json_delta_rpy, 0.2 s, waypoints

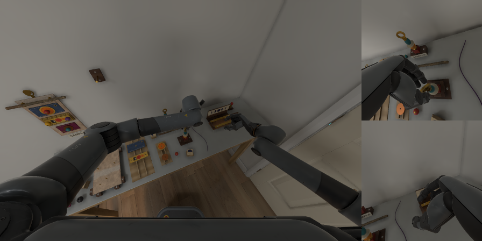R 549 -261 199, 26 68 -68, 95 -29 7, 21, tips 16 20 123, 26 72 125, 6 44 75, -13 40 66. L 566 -27 145, -19 -25 -95, -60 -74 31, 21, tips 17 -28 123, 25 -65 125, 6 -65 124, -13 -40 66. Base. Head 0 50. Camera 127 0 729, 64 0 -77, 0 -100 0

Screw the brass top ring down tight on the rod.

{"right": {"position": {"x": -0.1, "y": 0.3, "z": 0.2}, "thumb": {"thumb_x": 0.1, "thumb_y": -0.1, "thumb_z": 0.0}, "index": {"index_x": 0.2, "index_y": 0.0, "index_z": 0.0}, "middle": {"middle_x": 0.0, "middle_y": -0.1, "middle_z": -0.5}, "ring": {"ring_x": -0.1, "ring_y": 0.0, "ring_z": 0.1}}, "left": {"position": {"x": -0.3, "y": 0.1, "z": -2.7}, "rotation": {"roll": 0.1, "pitch": 0.1, "yaw": 5.4}, "thumb": {"thumb_x": 0.1, "thumb_y": 0.8, "thumb_z": 0.0}, "index": {"index_x": 0.1, "index_y": 0.0, "index_z": 0.0}, "middle": {"middle_x": 0.0, "middle_y": 0.0, "middle_z": -0.1}, "ring": {"ring_x": -0.2, "ring_y": 0.5, "ring_z": -0.6}}, "head": {"pan": 0.1, "tilt": -0.2}}
